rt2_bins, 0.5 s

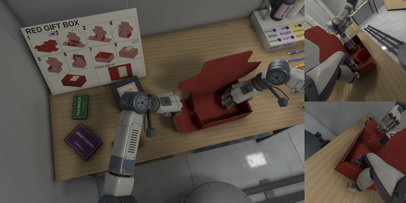R 509 -91 20, 1 -8 -100, -5 100 -8, 66, tips 15 6 125, 21 88 125, 4 87 125, -12 88 122, -27 90 109. L 505 191 90, 0 -18 -98, -4 98 -18, 0, tips 15 -36 125, 21 -50 125, 4 -50 125, -13 -50 123, -28 -49 109. Base. Camera 251 338 921, 36 -9 -93, -23 -97 0

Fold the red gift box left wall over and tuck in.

0 128 128 128 128 128 128 66 128 128 128 128 128 128 127 128 128 128 128 128 128 128 128 131 63 160 193 131 127 255 128 127 127 128 129 128 128 129 128 128 129 127 128 128 128 128 128 128
